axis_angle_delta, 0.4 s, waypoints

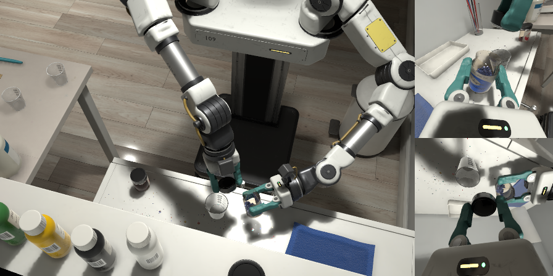R 558 40 156, 31 25 -92, -57 82 3, 40. L 567 107 94, 56 -81 -15, -79 -47 -40, 39. Camera 951 138 1029, -49 -17 -86, -28 96 -3

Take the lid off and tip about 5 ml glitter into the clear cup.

right position: 3.1 -8.5 -3.4; rotation: -0.27 -0.80 -0.53 5.1; gripper: 3.1
left position: 1.2 -1.8 1.3; rotation: 0.74 -0.51 0.44 16.4; gripper: 0.1
